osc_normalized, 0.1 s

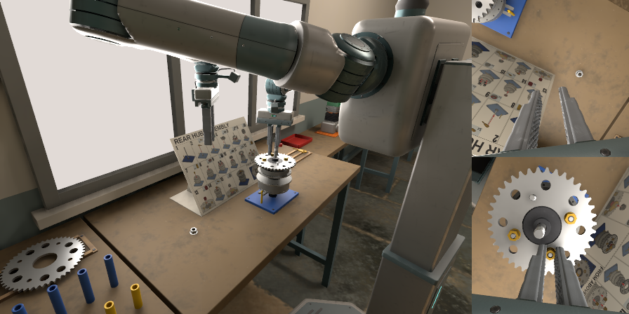R 424 30 185, -1 0 -100, 86 50 -1, 13. L 440 316 297, 0 0 -100, -70 72 0, 27. Base. Camera -228 752 579, 71 -58 -40, -63 -78 1

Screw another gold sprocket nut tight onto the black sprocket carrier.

[0.000, 0.000, 0.000, 0.000, 0.000, 0.000, 0.56, 0.000, 0.000, 0.000, 0.000, 0.000, 0.000, 0.58, 0.000, 0.000, 0.000]
